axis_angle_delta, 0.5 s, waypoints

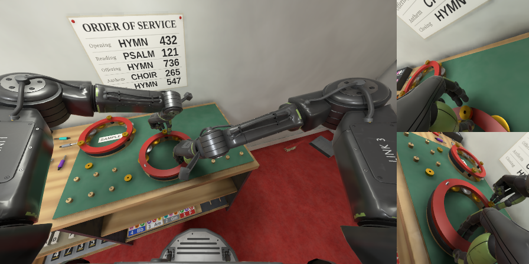R 376 52 57, 4 0 -100, 59 80 2, 21, tips 15 29 124, 23 66 125, 6 64 125, -10 43 56, -22 42 51. L 545 158 75, 0 -1 -100, -62 -78 1, 33, tips 14 -23 124, 24 -71 125, 6 -71 125, -10 -40 67, -21 -39 60. Base. Head 0 46. Camera 104 0 515, 70 0 -72, 0 -100 0

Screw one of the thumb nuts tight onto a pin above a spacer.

right position: 0.0 0.0 0.0; rotation: -0.21 0.10 0.97 0.2; gripper: 0.6; thumb: -0.1 1.8 -0.6; index: -0.1 -0.9 -0.2; middle: -0.1 -0.8 -0.3; ring: 0.0 0.0 0.0; little: 0.1 0.0 0.0
left position: -0.1 -0.2 0.0; rotation: 0.01 0.00 1.00 36.5; gripper: 3.3; thumb: 0.0 0.0 0.0; index: 0.0 0.1 0.0; middle: 0.0 0.0 0.0; ring: 0.0 0.0 0.0; little: 0.0 0.0 0.0
base: 0.0 0.0 0.0
